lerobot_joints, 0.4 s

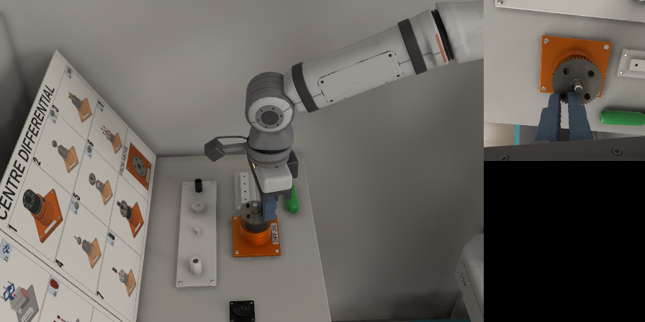R joints 3 17 99 0 64 -15, 561 -24 79, 0 0 -100, 21 -98 0, 8. Torso joints 250. Base. Camera 595 675 794, 1 -76 -65, -100 0 -2
{"j1.pos": 2.8, "j2.pos": 16.8, "j3.pos": 99.3, "j4.pos": 0.2, "j5.pos": 63.6, "j6.pos": -15.3, "grip.pos": 7, "t1.pos": 249.5, "forward.pos": 0.0, "left.pos": 0.0, "turn_left.pos": 0.0}

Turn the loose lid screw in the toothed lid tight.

{"j1.pos": 2.2, "j2.pos": 17.0, "j3.pos": 99.2, "j4.pos": 0.0, "j5.pos": 63.6, "j6.pos": 27.4, "grip.pos": 0, "t1.pos": 249.5, "forward.pos": 0.1, "left.pos": 0.0, "turn_left.pos": 0.0}
